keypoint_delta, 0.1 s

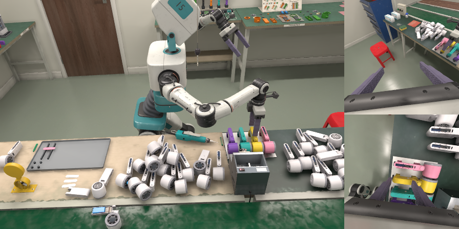R 362 931 1051, 0 100 0, -1 0 -100, 71. L 383 707 1516, 59 71 -39, -55 0 -83, 128. Base. Camera 1752, -4 61 79, 100 6 0

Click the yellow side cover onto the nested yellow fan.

R500497500500500501500500501 B500500500
